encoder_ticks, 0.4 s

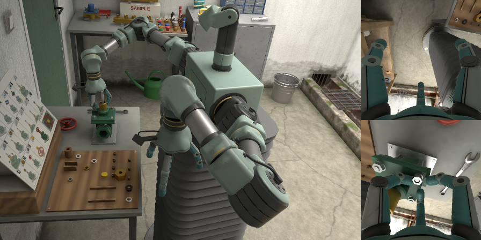R joints 104 71 -123 102 -106 83 -62, 410 -425 112, -7 11 -99, -43 -90 -7, 26, tips 0 -23 134, 18 9 133, -17 8 132. L joints 120 68 -81 137 -104 134 -35, 278 299 366, 0 0 -100, 50 -87 0, 142, tips 0 82 147, 71 -41 147, -71 -41 147. Torso joints 409. Base. Camera 487 889 967, -29 -77 -57, -95 29 9
3235,2860,645,3213,845,2993,1346,26,0,-23,134,18,9,133,-17,8,132,3413,2824,1129,3604,861,3574,1644,142,0,82,147,71,-41,147,-71,-41,147,409,0,0,2048

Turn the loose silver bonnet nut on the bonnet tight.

3213,2794,660,3175,865,2974,1379,21,0,-17,131,16,10,132,-16,9,132,3410,2825,1126,3602,857,3572,1642,142,0,82,147,71,-41,147,-71,-41,147,410,-1,0,2047
